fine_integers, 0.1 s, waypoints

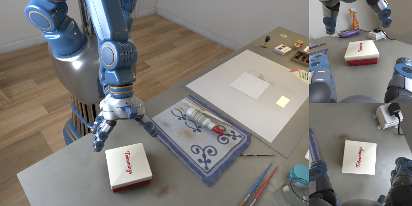R 584 -233 140, 44 -24 -87, -40 -92 5, 115, tips 0 -79 111, 15 77 113, -15 77 113. L 493 -192 81, 89 -42 -18, -44 -90 -7, 115, tips 0 81 110, 15 -76 115, -15 -76 115. Camera 855 -430 593, -49 53 -69, 68 73 8
58351,-23276,13964,28417,-5685,7376,11460,0,-7869,11139,1527,7708,11338,-1528,7709,11337,49313,-19174,8135,21704,-5668,18426,11460,0,8084,10984,1520,-7569,11509,-1520,-7568,11509

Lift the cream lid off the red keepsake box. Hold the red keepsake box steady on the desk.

58289,-23234,12111,28416,-5679,7374,11460,0,-7821,11185,1527,7693,11321,-1528,7693,11321,49255,-19134,6341,21703,-5670,18423,11460,0,8128,11025,1520,-7815,11261,-1520,-7814,11261
